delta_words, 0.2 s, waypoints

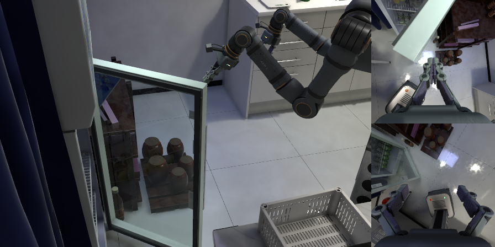R 350 859 1737, -34 94 4, 73 24 64, 106. L 83 760 1364, -55 82 16, -13 -27 95, 0. Camera 1874, 0 58 81, 100 0 0

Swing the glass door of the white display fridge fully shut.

R left 1 L left 5 near 8 tipnear 1 ccw 1 open 1
